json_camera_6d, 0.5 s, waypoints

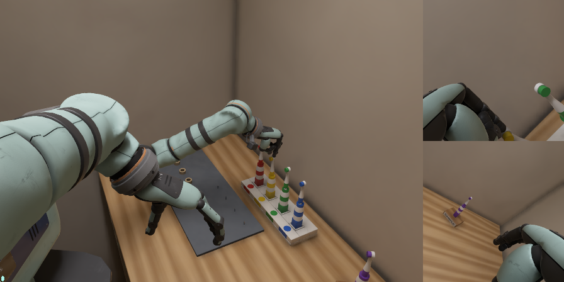R -41 133 499, 1 84 54, 99 4 -9, 81, tips 13 -10 103, 18 89 104, 3 90 105. L 189 40 1023, 20 78 60, -88 41 -23, 0, tips 17 -37 68, 15 -37 104, 5 -37 63. Base. Camera 1586, -2 -84 -54
{"right": {"position": [-0.041, 0.133, 0.499], "rotation": [0.102, -0.539, 0.836, 0.995, 0.043, -0.093], "gripper": 0.081, "thumb": [0.013, -0.010, 0.103], "index": [0.018, 0.089, 0.104], "middle": [0.003, 0.090, 0.105]}, "left": {"position": [0.189, 0.040, 1.023], "rotation": [0.423, 0.481, -0.768, -0.884, 0.406, -0.233], "gripper": 0.000, "thumb": [0.017, -0.037, 0.068], "index": [0.015, -0.037, 0.104], "middle": [0.005, -0.037, 0.063]}, "base": [0.000, 0.000, 0.000]}

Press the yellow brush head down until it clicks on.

{"right": {"position": [-0.039, 0.131, 0.501], "rotation": [0.102, -0.538, 0.837, 0.995, 0.044, -0.093], "gripper": 0.081, "thumb": [0.013, -0.010, 0.103], "index": [0.018, 0.089, 0.104], "middle": [0.003, 0.090, 0.105]}, "left": {"position": [0.204, 0.043, 0.987], "rotation": [0.422, 0.483, -0.767, -0.887, 0.394, -0.240], "gripper": 0.000, "thumb": [0.018, -0.037, 0.068], "index": [0.013, -0.041, 0.105], "middle": [0.005, -0.037, 0.063]}, "base": [0.000, 0.000, 0.000]}
